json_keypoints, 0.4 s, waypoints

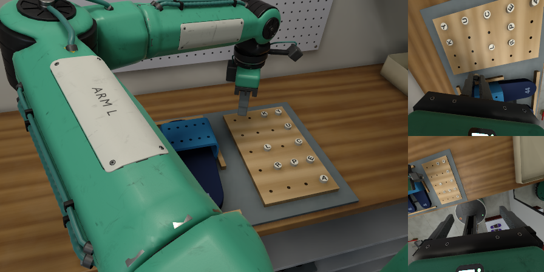R 488 -186 400, 0 0 -100, 0 -100 0, 110. L 625 114 113, 0 0 -100, -95 30 0, 15. Camera 75 304 565, 71 -13 -69, -15 -99 3
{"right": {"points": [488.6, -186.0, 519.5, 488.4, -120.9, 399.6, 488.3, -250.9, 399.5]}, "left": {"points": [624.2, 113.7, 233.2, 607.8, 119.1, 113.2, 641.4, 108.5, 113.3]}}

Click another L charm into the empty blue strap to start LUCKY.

{"right": {"points": [488.6, -185.5, 519.5, 488.5, -120.5, 399.5, 488.4, -250.5, 399.5]}, "left": {"points": [613.4, 247.8, 245.5, 602.6, 248.0, 125.6, 622.8, 247.6, 125.4]}}
